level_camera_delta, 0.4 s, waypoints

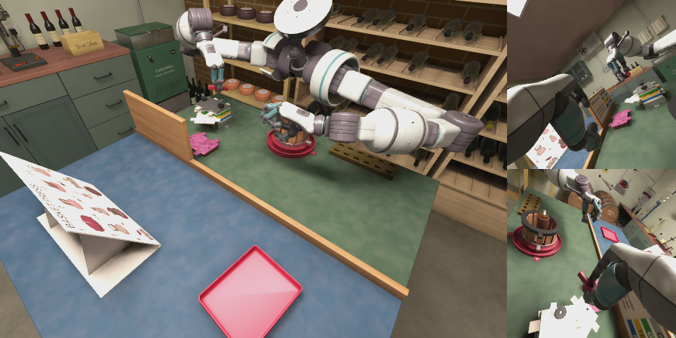R -148 437 995, -1 100 0, 34 1 -94, 11, tips 22 36 153, 23 78 154, 9 56 78. L 57 467 718, -66 71 25, 66 70 -26, 24, tips 25 -28 133, 25 -89 135, 9 -54 92. Base. Camera 660, 1 67 74, 100 -1 0

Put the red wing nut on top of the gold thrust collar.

R565502424500439500489t503516495i502484495m500500500 L500500500500500500499t500500500i500500500m500500500 B500500500
